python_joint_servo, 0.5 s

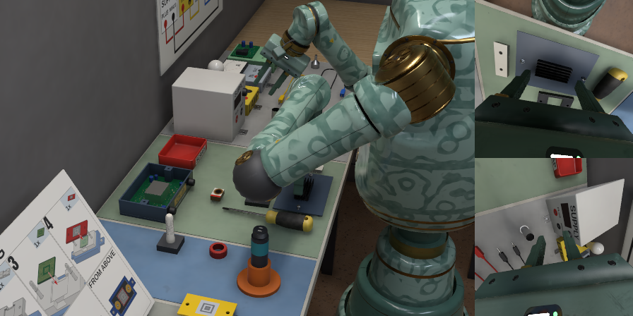R joints 13 15 -7 138 132 147 48, 415 -244 144, 50 0 -87, 87 -2 50, 35. L joints 57 13 -89 118 95 -125 -32, 270 -4 46, 2 0 -100, -6 100 0, 88. Torso joints 359. Base. Camera 55 1294 900, 23 -82 -52, -96 -27 1
right.servo_j([0.221, 0.256, -0.120, 2.407, 2.297, 2.571, 0.841])
right.gripper.move(0.035)
left.servo_j([0.998, 0.221, -1.558, 2.051, 1.660, -2.174, -0.561])
left.gripper.move(0.088)
torso.move(0.359)
base.move(0.000, 0.000, 0.000)

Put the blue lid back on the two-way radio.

left.servo_j([0.976, 0.212, -1.571, 2.043, 1.628, -2.166, -0.612])
